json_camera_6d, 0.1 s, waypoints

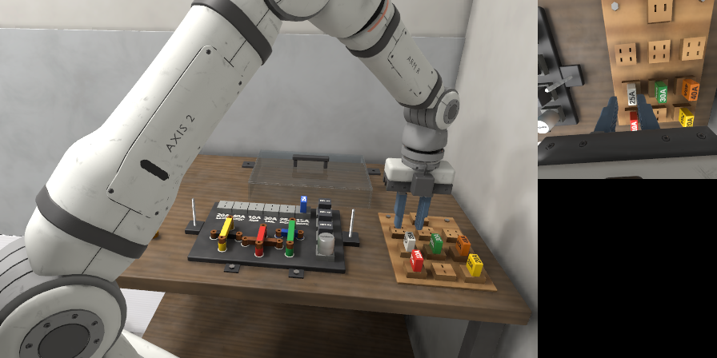R 268 82 728, -1 90 43, 99 6 -10, 28. Base. Camera 458, 1 -90 -43
{"arm": {"position": [0.268, 0.082, 0.728], "rotation": [0.113, -0.423, 0.899, 0.994, 0.057, -0.099], "gripper": 0.028}, "base": [0.000, 0.000, 0.000]}

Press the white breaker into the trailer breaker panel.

{"arm": {"position": [0.275, 0.091, 0.727], "rotation": [0.111, -0.420, 0.901, 0.994, 0.060, -0.094], "gripper": 0.028}, "base": [0.000, 0.000, 0.000]}
